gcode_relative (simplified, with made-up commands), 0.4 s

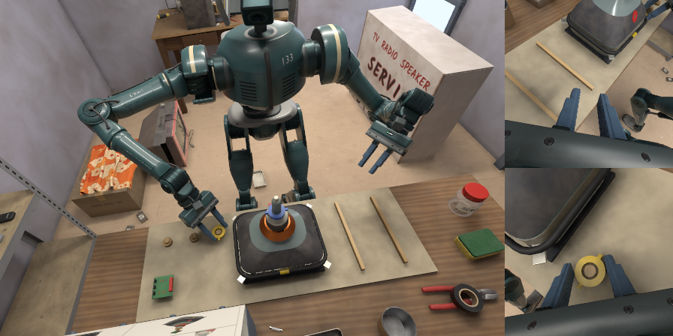R 452 -230 37, 41 42 -81, 71 -70 0, 44. L 399 237 164, 35 -61 -71, -87 -49 0, 26. Base. Camera 841 -110 760, -65 2 -76, 14 99 -9

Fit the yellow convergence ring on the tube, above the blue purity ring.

T1 G91 G1 X0.1 Y0.0 Z8.1 A0.0 B0.0 C0.0 S34.9
